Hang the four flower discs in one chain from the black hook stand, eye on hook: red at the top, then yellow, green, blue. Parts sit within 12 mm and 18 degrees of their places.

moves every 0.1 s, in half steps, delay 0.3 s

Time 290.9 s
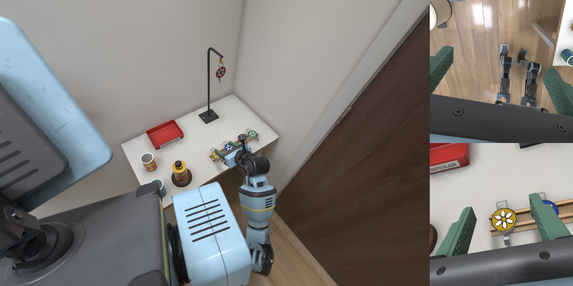C555 R510679370453556568582500557066e539688267 L346583325500600500594500534110e325564261

R498508501
hold
hold
R493514509
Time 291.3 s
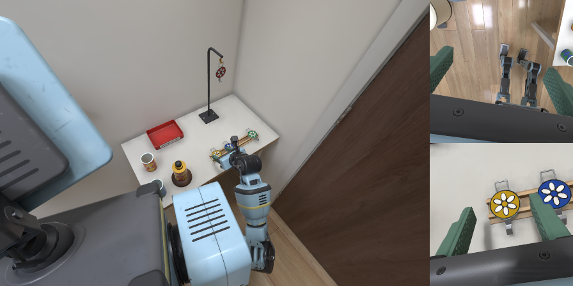C555 R508686370457564563582500557066e540688268 L346583325500600500594500534110e325564261

R486532519498498501500
R484542524
R484544524
R486538519
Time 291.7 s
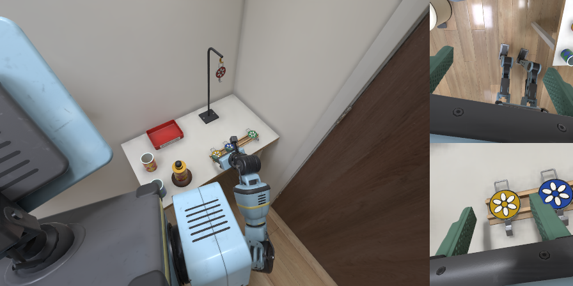C555 R507690372456565562582500558066e539689269 L346583325500600500594500534110e325564261

R490526513e482508503
R496512506
R499504503
hold
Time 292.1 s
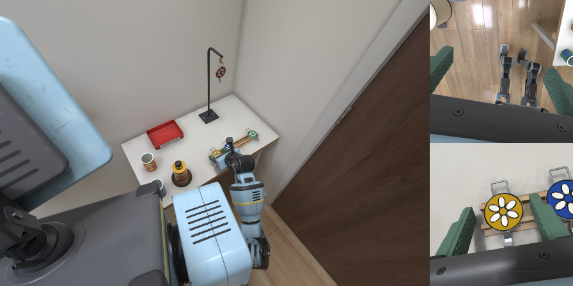C555 R504697376456565562582501558066e536690271 L346583325500600500594500534110e325564261

R500500500500500500476
hold
hold
hold
